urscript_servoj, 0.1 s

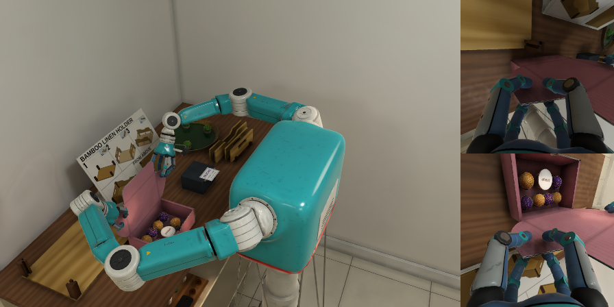R joints 79 36 -76 68 -64 60 172, 550 -52 186, -4 57 -82, 70 60 38, 26, tips 0 -20 123, 19 0 123, 0 19 123, -19 0 123. L joints 59 54 -51 79 -75 73 -10, 539 221 187, 3 -57 -82, 76 -52 38, 26, tips 0 20 123, 19 0 123, 0 -19 123, -19 0 123. Torso joints 537. Base. Camera -299 986 1261, 37 -71 -60, -89 -45 -2
servoj([1.3794, 0.6262, -1.3318, 1.1856, -1.1084, 1.0498, 2.9984]) # right
rq_move(203) # right
set_thumb([0.000, -0.020, 0.123]) # right
set_index([0.019, 0.000, 0.123]) # right
set_middle([0.000, 0.019, 0.123]) # right
set_ring([-0.019, 0.000, 0.123]) # right
servoj([1.0255, 0.9344, -0.8893, 1.3786, -1.3154, 1.2757, -0.1797]) # left
rq_move(203) # left
set_thumb([0.000, 0.020, 0.123]) # left
set_index([0.019, 0.000, 0.123]) # left
set_middle([0.000, -0.019, 0.123]) # left
set_ring([-0.019, 0.000, 0.123]) # left
set_torso([0.537])
set_base([0.000, 0.000, 0.0000])

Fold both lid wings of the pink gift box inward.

servoj([1.5223, 0.6349, -1.6112, 1.1863, -0.8358, 0.9064, 3.0067]) # right
rq_move(202) # right
set_middle([0.000, 0.020, 0.123]) # right
set_ring([-0.020, 0.000, 0.123]) # right
servoj([1.0211, 0.9400, -0.9007, 1.3914, -1.3190, 1.2552, -0.0536]) # left
rq_move(202) # left
set_thumb([0.000, 0.020, 0.124]) # left
set_index([0.020, 0.000, 0.123]) # left
set_middle([0.000, -0.020, 0.123]) # left
set_ring([-0.020, 0.000, 0.123]) # left
set_torso([0.539])
set_base([0.000, 0.000, 0.0001])
